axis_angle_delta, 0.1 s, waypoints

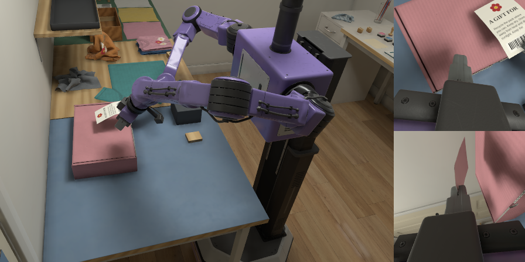R 532 -207 150, 90 42 -11, -12 0 -99, 0. L 561 -80 158, 41 -34 -85, -61 -79 2, 0. Base. Camera 631 825 896, -28 -71 -64, -95 31 7

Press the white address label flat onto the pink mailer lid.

right position: 2.9 1.8 -0.7; rotation: -0.08 0.64 -0.77 3.9; gripper: 0.0
left position: 1.4 -0.4 0.0; rotation: -0.86 0.25 0.44 2.3
base: 0.0 0.0 -0.1
